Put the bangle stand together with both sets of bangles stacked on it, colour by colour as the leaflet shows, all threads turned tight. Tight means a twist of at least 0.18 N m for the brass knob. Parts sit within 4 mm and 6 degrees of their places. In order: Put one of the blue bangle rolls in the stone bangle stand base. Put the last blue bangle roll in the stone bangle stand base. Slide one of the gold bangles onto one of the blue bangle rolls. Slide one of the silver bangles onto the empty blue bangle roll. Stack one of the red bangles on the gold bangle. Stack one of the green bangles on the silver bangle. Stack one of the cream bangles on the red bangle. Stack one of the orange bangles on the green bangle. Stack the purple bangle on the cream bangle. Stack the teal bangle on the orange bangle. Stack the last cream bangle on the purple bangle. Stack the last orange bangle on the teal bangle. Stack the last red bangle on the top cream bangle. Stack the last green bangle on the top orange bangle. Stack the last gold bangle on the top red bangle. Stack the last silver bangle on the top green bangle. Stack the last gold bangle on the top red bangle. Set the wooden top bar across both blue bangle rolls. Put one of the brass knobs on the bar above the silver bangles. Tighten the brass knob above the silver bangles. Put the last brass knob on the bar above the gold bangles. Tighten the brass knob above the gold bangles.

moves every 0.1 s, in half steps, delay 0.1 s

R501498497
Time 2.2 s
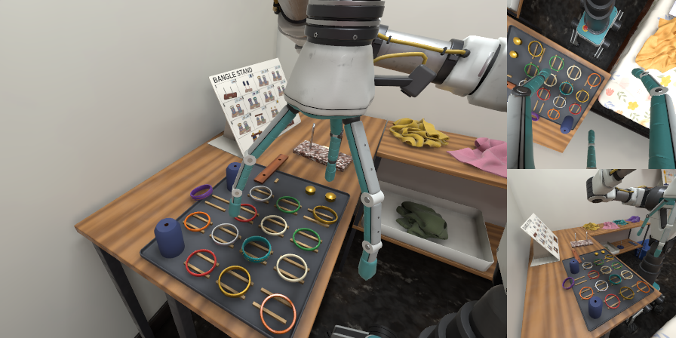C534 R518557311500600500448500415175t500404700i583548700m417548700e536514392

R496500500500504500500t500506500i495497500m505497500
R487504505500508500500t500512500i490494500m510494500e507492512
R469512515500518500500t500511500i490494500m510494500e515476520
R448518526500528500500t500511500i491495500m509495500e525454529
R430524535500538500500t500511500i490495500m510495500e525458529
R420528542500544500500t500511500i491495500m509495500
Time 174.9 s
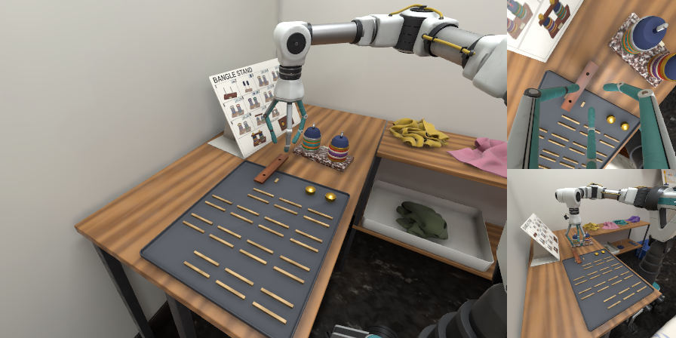C534 R524595425503600503585499448055t500466699i530517700m471517699e608516444

R484542492
hold
hold
R501500497
hold
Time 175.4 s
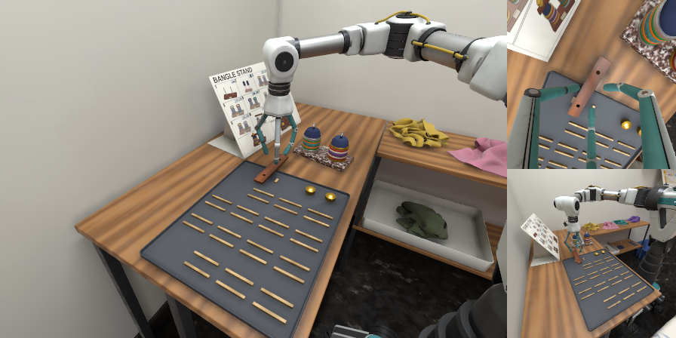C534 R519604424502600503583500445055t500466699i530517700m471517699e603520443

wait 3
R501506497
R501518497
R501538497
R502552499
R502552499
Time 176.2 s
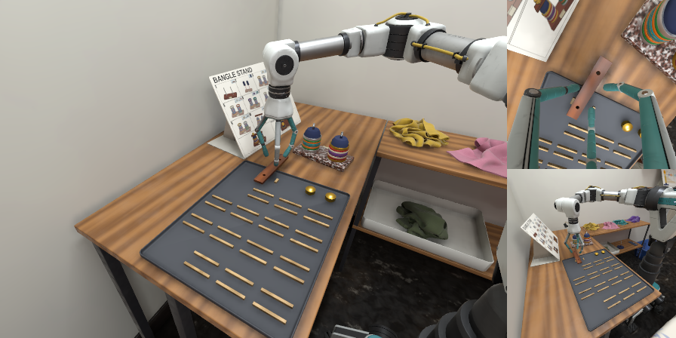C534 R519607424502600503583500445055t500466699i530517700m471517699e603521443

R502542499t500502501i497499500m502499500
R501526497t500507501i492496500m507496500
R499512498t500512500i490494500m510494500
Rt500504499i496497499m504498499
Rt500506498i492495497m507495498
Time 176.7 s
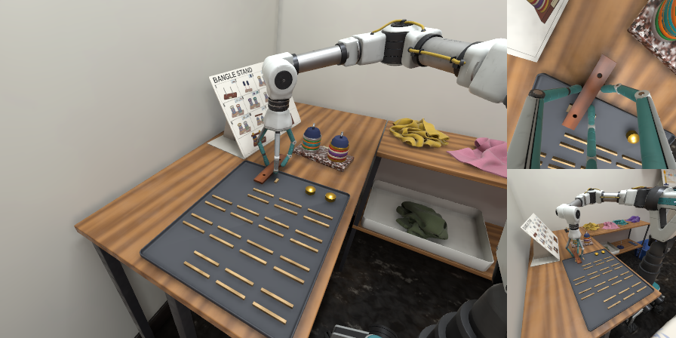C534 R519615424502600503584500445042t500472700i523514700m477514700e602524443

R501500497t500506498i493494497
Rt500508498m506494498
Ri498494499m503494499
Ri499494500m502494499
hold
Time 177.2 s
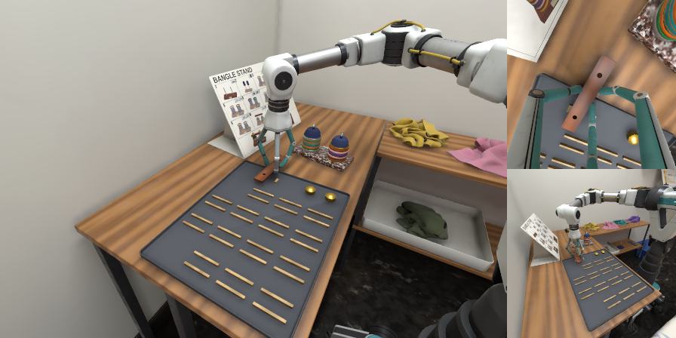C534 R519615424502600503583500445036t500472699i518513698m481513698e602524443

hold
R501484497i499494499m501493499
R502466499
R505436502500496500500e516474502
R511416506500490500500e525466503
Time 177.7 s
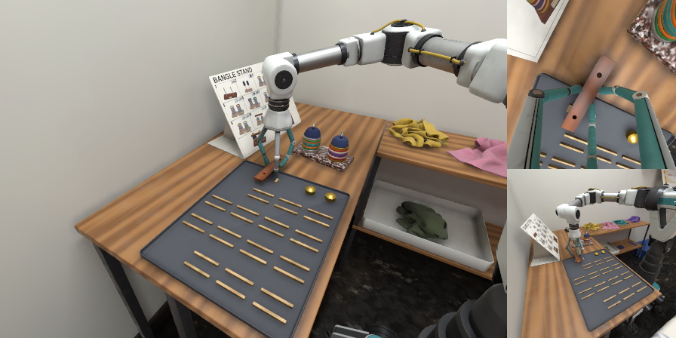C534 R519614424502600503583500445036t500472699i518512699m481512699e602524443

R517418510498478501500i500494499m500493499
R521432515500466500500
R528446521497456499500
R532450526499452498500
R536450529499450498500
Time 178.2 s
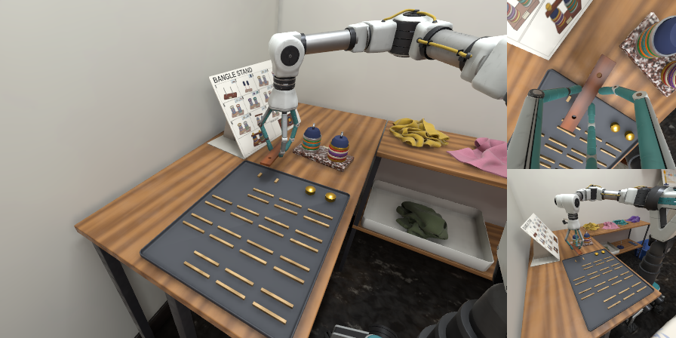C534 R522600427501600503591500459036t500471699i518512699m480512699e608518444

R537452528499450498500
R534456525499450498500
R531462522497450499500
R527468519498450501500
R525472518498448501500
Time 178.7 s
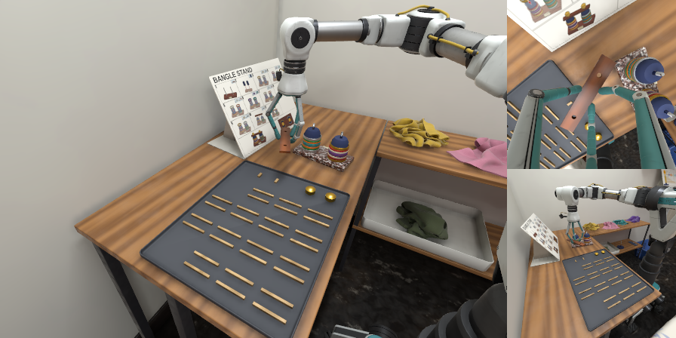C534 R529591433501600502600499493036t500471699i518512699m480512699e616517444

R525476518500450500500
R525480518499450498500
R529484523499450498500e532498500
R533486527499450498500e539498499
R540488533500450500500
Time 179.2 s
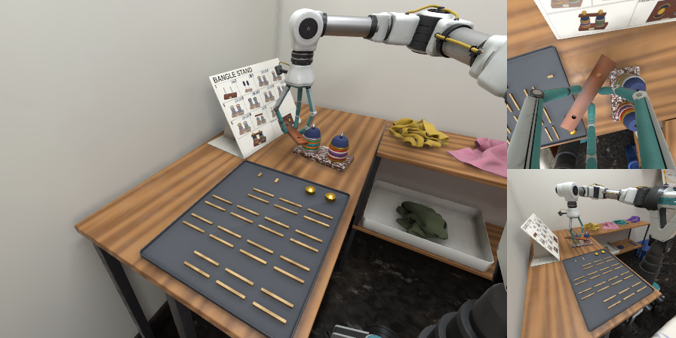C534 R534587437501600501596499528036t500471699i518512699m480512699e622517445

R548492537500450500500
R552494541498450501500
R555494544498450501500
R552496541497452499500
R547496535499454498500
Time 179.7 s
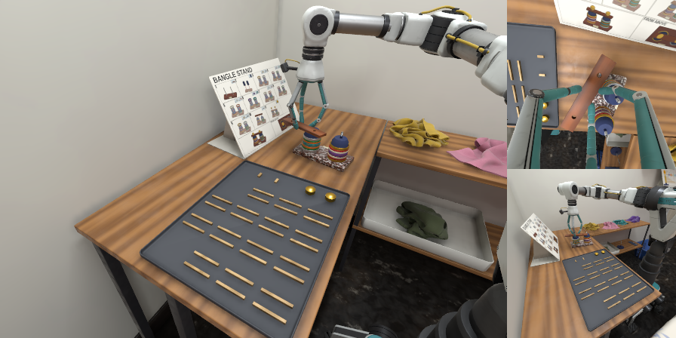C534 R543586445500600501581500559036t500471699i518512699m480512699e632518444

R534496525499462498500
R524496516500472500500
R512496508
hold
hold
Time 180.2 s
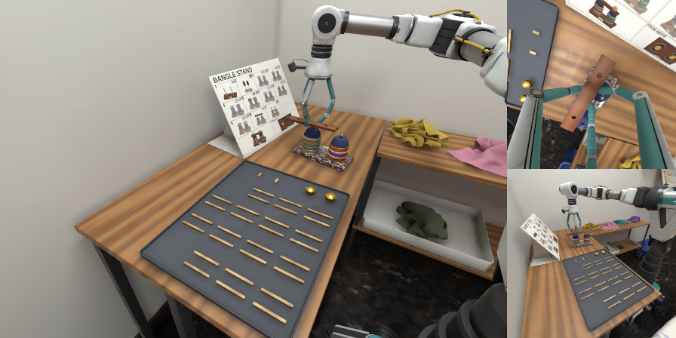C534 R550586451500600500564500577036t500471699i518512699m480512699e638519443

hold
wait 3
R516498496503500501500
R533498495503498503500
R562496494504498505500
R580498495505498507500
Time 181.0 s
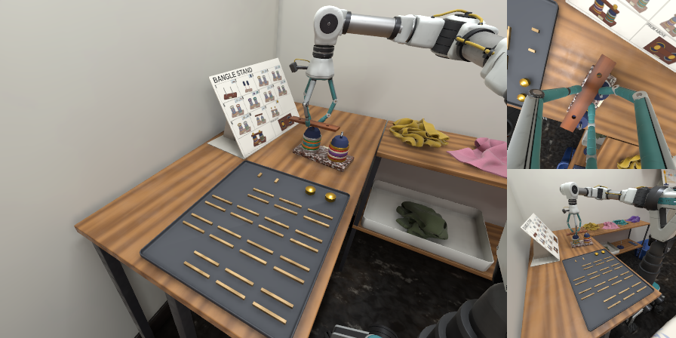C534 R552586451500600501563500577036t500471699i518512699m480512699e641520443

R574506495505500507500
R554514495
R528520495
R512520497
hold
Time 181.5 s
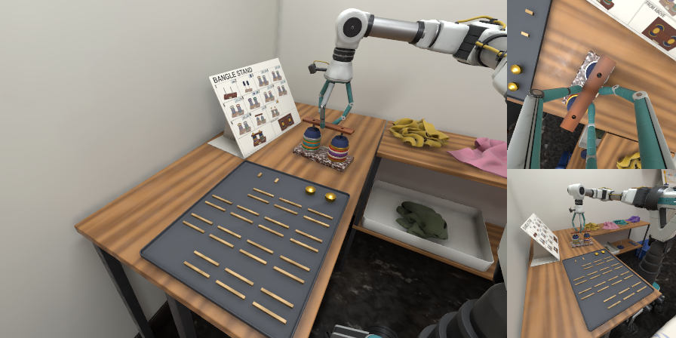C534 R563588450496600503563500578036t500471699i518512699m480512699e655523439

Ri501494499m502494499
R501500497
hold
hold
R501506497
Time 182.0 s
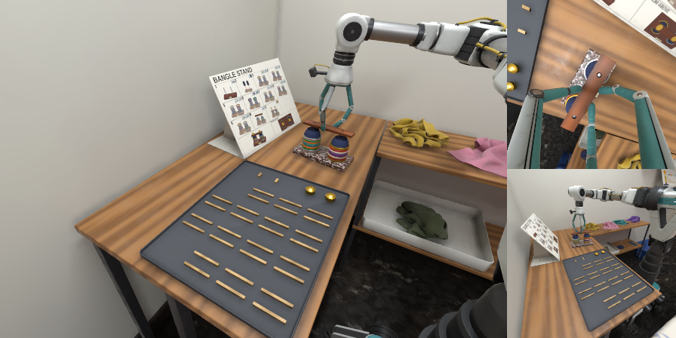C534 R564590451496600503563500578036t500471699i519512698m480512699e655523439

R501514497
R501520497
R500522496t500507499i501496500m501496500
R500516496t500502500i500499500m500499500
R500508496501502502500t500499500i500500499m499500500
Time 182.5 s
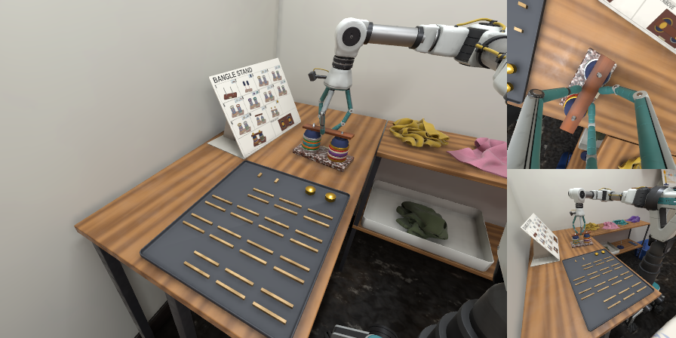C534 R564593451496600503563500578037t500471699i519512699m481512699e655524439

R501504497i501500500m498500500
Rt500499500i502501500m498501500
Rt500498500i503501501m497501500
Ri503501500
Ri503501500m497501500
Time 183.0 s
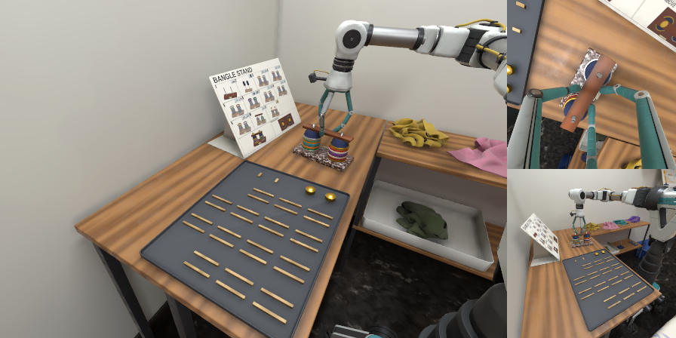C534 R564594450495600503564500577043t500468700i521513699m478513699e656524438

Rt500501499i504502500m497502500
R501490497t500501500i504502501m497502501
R500478496
R499460492m498500500
R494440481500496500500i501500500m499500500
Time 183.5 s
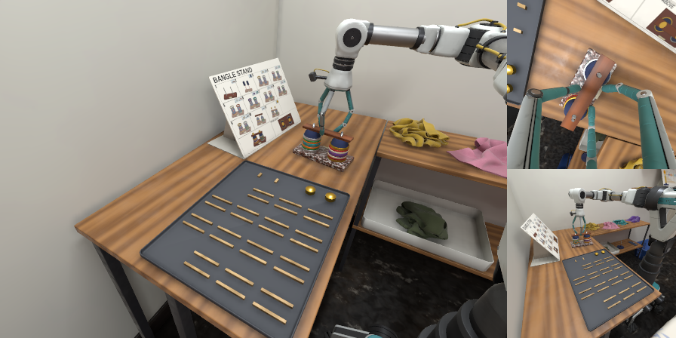C534 R564593450495600503564500577049t500468699i526516699m474516700e656524438

R486440460499486498500
R474458433501470497500
R465486406500456496500e460484514
R458508388500448496500
R454520378498448496500
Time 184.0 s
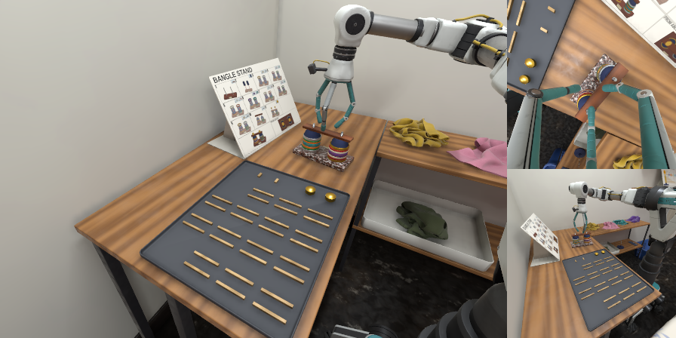C534 R560585440496600503550499587050t500468700i527516699m473516700e652522440

R452526375498448496500
R453528372498450496500
R453528372498448496500e416488516
R454528374498448496500
R454530374497446497500
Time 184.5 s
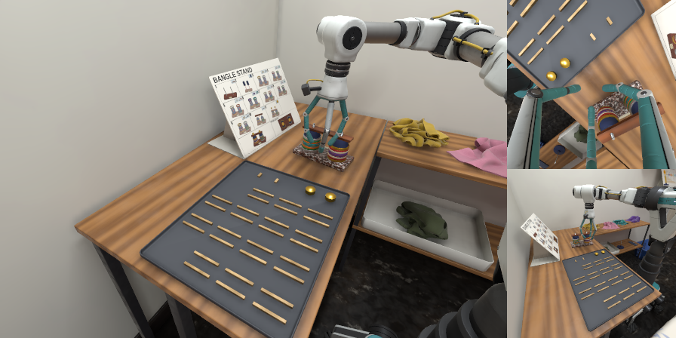C534 R551591415498600502516498599050t500468700i527516699m473516700e637519443

R459542385497450497500
R466560403497458497500
R476566432499472498500
R488560460
R494542481e490512502
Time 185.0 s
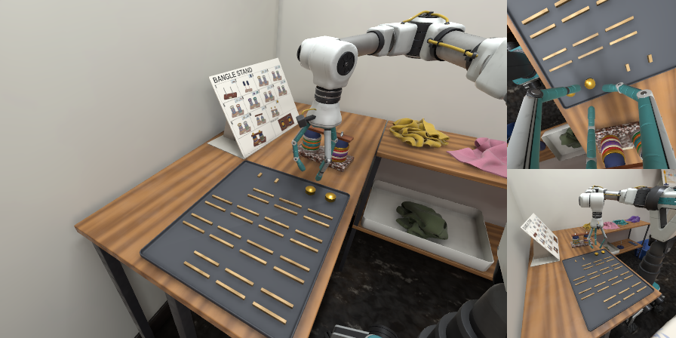C534 R543601396501600501487500599050t500468700i527516699m473516700e617520445

R499522492
hold
hold
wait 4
R501506497t500505500i496498500m504498500
R501518497
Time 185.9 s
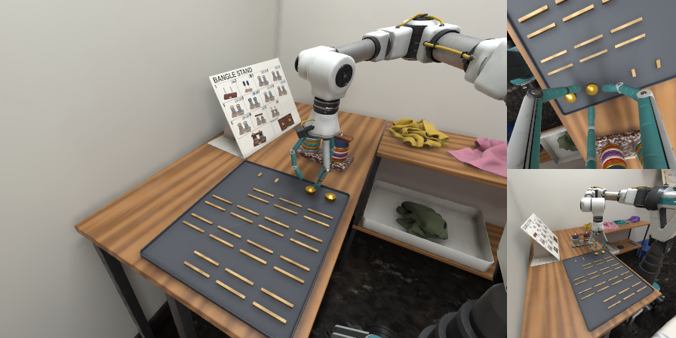C534 R543605394500600500485500599050t500468700i527516699m473516700e614521445

R501536497t500502499m503498499
R499548498t500506498i492495498m508495498
R501548497t500502500i498499500m502499500
R501540497t500505500i495497499m506497499
R501524497t500501501i499499501m501500501
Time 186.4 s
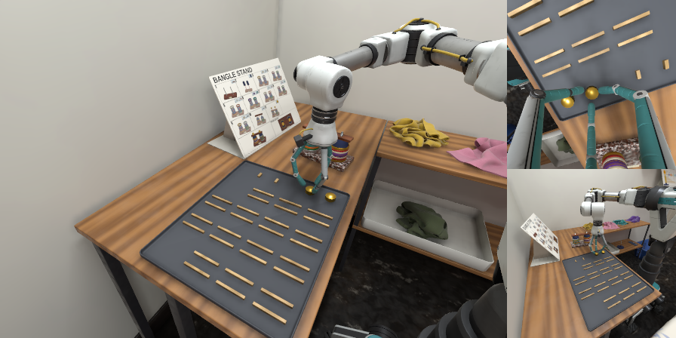C534 R543612394500600500486500599032t500476698i519511698m481511698e613524445

R501512497t500503501i498498501m502499501
R498504496t500503501i502501501m502499501
Rt500505500m504498500
Rt500501500i499500500m501500500
R501498497t500504498i493496498m505497498
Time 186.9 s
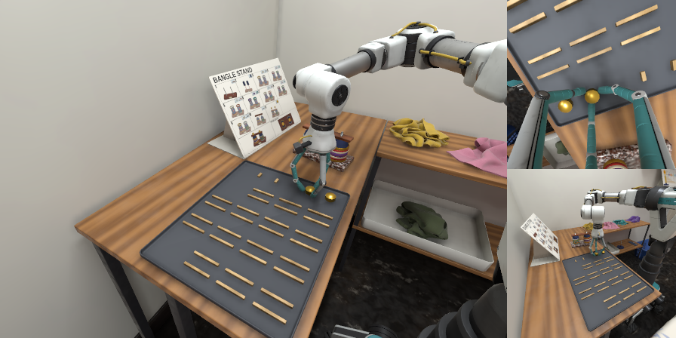C534 R543616394500600500485500599028t500481700i520511700m483510700e613525445

Rt500505498i490494497m507495497
R501498497i493496498m506496498
R501490497t500506498i492496497m508495497
R501476497i491496497m509495497
R502450510500494500500
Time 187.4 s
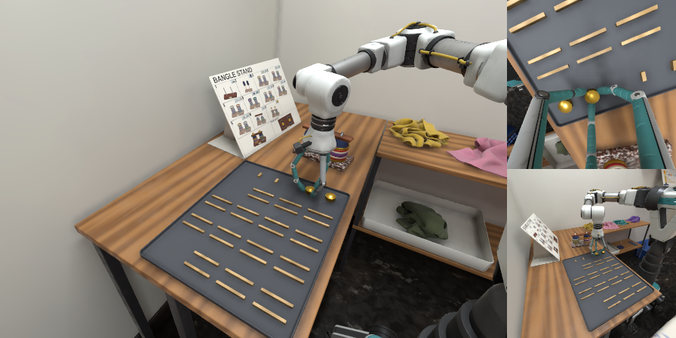C534 R543616394500600500486500599024t500482699i517510699m484509699e613525445

R503422529500484500500
R507410560500468500500e561468501
R510412591500452500500
R513422616500440500500t500507498i489494497m511493496
R516430628500432500500t500508497i488494496m513492495
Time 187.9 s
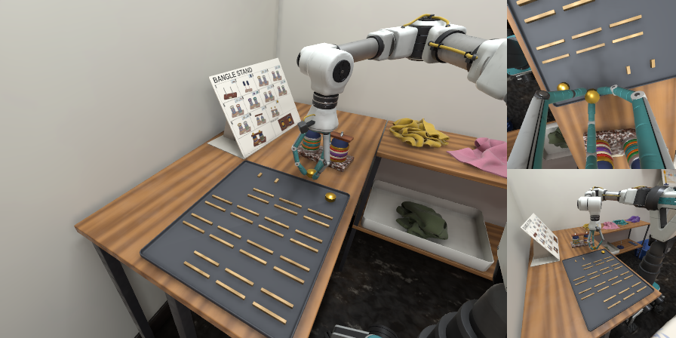C534 R543603402500600500472500596024t500482698i517510699m484509699e621521445

R516434632500432500500t500509497i487493496
R516434632500434500500t500509498
R516438632502436499500
R516444628502436499500
R514458611502440499500
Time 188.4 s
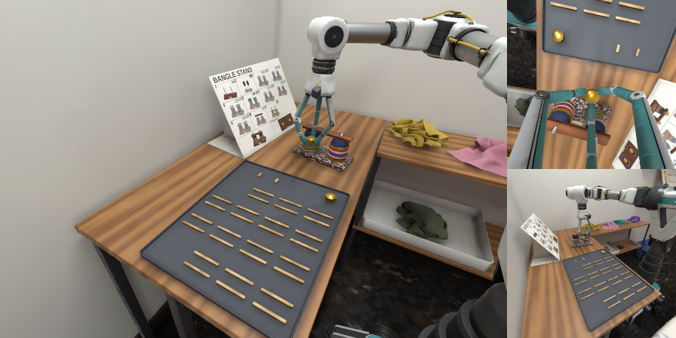C534 R546590429499600499433500574023t500483699i516509699m484509699e634519444

R511472584502450499500
R507484553502466499500e508494499
hold
R501494508502492499500
hold
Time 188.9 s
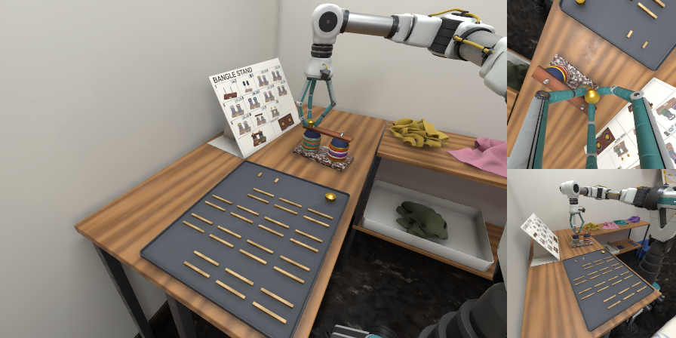C534 R548584446500600499413500549023t500483699i516509699m484509699e637519443

hold
hold
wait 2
R507496506
R514496518
R526496537
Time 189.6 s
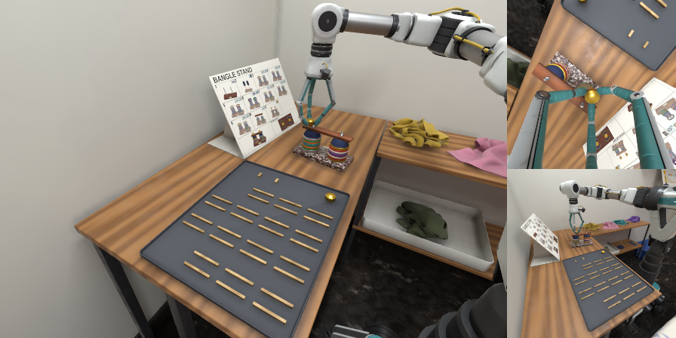C534 R548584446500600500412500548023t500483699i516509699m484509699e637518443

R534498551
R533504547
R525510533
Ri487494496m514492495
R504504505
